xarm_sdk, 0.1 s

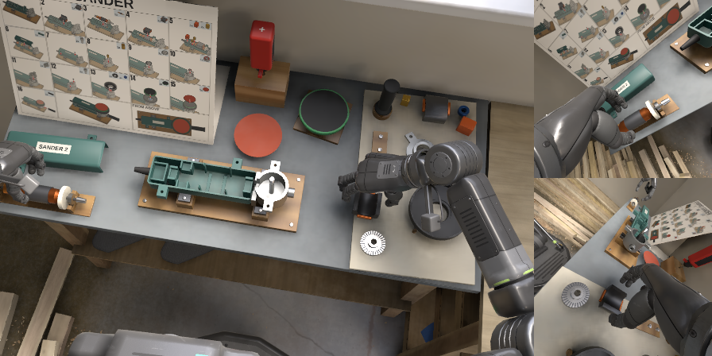R 481 -230 54, 0 0 -100, 5 100 0, 65, tips 15 7 124, 23 87 125, 6 87 125, -10 40 66, -21 39 60. L 394 411 80, -17 0 -99, -99 0 17, 47, tips 15 -16 124, 24 -78 126, 6 -78 125, -10 -40 66, -21 -39 60. Base. Camera 72 -94 1143, 36 5 -93, 16 -99 0
right.set_servo_cartesian([480.6, -230.1, 53.7, -179.9, 0.0, 177.4])
right.set_gripper_position(574)
right.move_thumb(15.3, 6.8, 124.4)
right.move_index(23.4, 86.7, 125.1)
right.move_middle(6.0, 86.7, 125.3)
right.move_ring(-9.8, 40.0, 65.9)
right.move_little(-20.8, 39.1, 59.7)
left.set_servo_cartesian([394.0, 410.7, 79.6, 170.2, 0.0, -90.3])
left.set_gripper_position(414)
left.move_thumb(15.2, -16.2, 124.3)
left.move_index(23.7, -77.7, 125.6)
left.move_middle(5.8, -78.1, 125.3)
left.move_ring(-9.7, -40.3, 66.2)
left.move_little(-20.9, -39.2, 60.0)
base.move(0.0, 0.0, 0.0)

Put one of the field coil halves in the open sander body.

right.set_servo_cartesian([480.6, -230.9, 40.0, -179.9, 0.1, 177.4])
right.set_gripper_position(575)
right.move_thumb(15.3, 6.3, 124.2)
right.move_index(23.4, 86.9, 125.1)
right.move_middle(6.1, 86.5, 125.3)
right.move_little(-20.8, 38.4, 59.0)
left.set_servo_cartesian([394.2, 410.6, 79.5, 170.2, 0.0, -90.3])
left.set_gripper_position(416)
left.move_thumb(15.4, -16.0, 124.3)
left.move_index(23.8, -77.8, 125.6)
left.move_middle(5.8, -78.3, 125.4)
left.move_ring(-9.7, -40.5, 65.7)
left.move_little(-20.6, -39.2, 60.0)
base.move(0.0, 0.1, 0.0)
